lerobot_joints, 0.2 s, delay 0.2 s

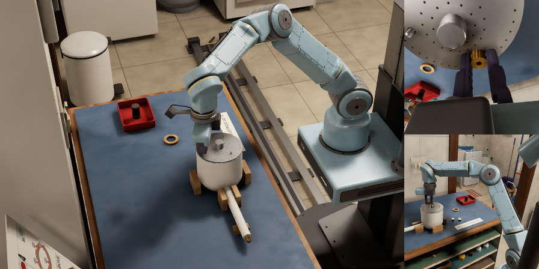R joints 6 38 50 74 -58 97 -145, 584 208 1035, 0 0 -100, 38 93 0, 16. Torso joints 428. Camera 911 1550 2172, -18 -76 -62, -97 26 -3
{"j1.pos": 5.9, "j2.pos": 38.0, "j3.pos": 50.4, "j4.pos": 73.7, "j5.pos": -58.3, "j6.pos": 97.0, "j7.pos": -144.7, "grip.pos": 23, "t1.pos": 428.0}

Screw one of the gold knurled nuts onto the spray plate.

{"j1.pos": 3.4, "j2.pos": 36.4, "j3.pos": 45.6, "j4.pos": 73.9, "j5.pos": -54.5, "j6.pos": 95.5, "j7.pos": -118.7, "grip.pos": 0, "t1.pos": 428.0}
